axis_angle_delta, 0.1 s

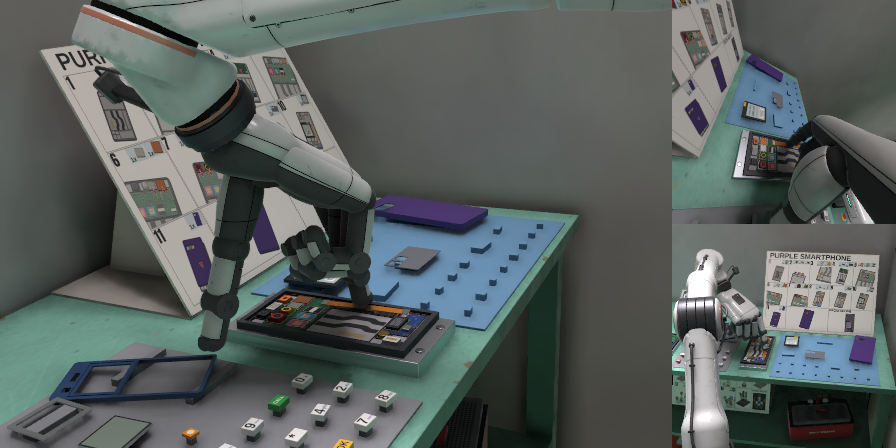R 650 84 805, 2 5 -100, -41 -91 -5, 99, tips 22 -16 175, 22 147 176, 9 62 106, -14 57 94, -30 56 85. Base. Camera 281 654 1098, 47 -83 -30, -88 -47 -5

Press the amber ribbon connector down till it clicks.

position: -0.2 0.2 1.0; rotation: 0.56 -0.63 0.54 0.1; gripper: 9.9; thumb: 0.0 0.0 0.0; index: 0.0 0.1 0.0; middle: 0.0 0.0 0.0; ring: 0.0 0.0 0.0; little: 0.0 0.0 0.0
